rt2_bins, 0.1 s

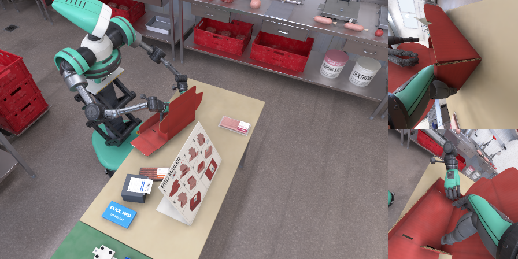R 576 -68 936, 0 2 -100, 17 98 2, 89, tips 15 -5 124, 21 97 127, 4 99 125, -13 100 121, -28 98 105. L 614 111 831, 72 -1 -70, 2 100 1, 11, tips 12 -45 125, 21 -71 125, 5 -70 125, -13 -69 121, -28 -70 109. Base. Camera 1261 -934 2119, -33 56 -77, 86 51 1

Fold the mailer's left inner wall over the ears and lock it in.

0 127 130 117 128 128 128 19 128 128 128 128 128 128 128 128 128 128 128 128 128 128 128 128 127 128 129 129 128 221 128 128 128 128 127 128 128 127 128 128 127 128 128 127 128 128 128 128
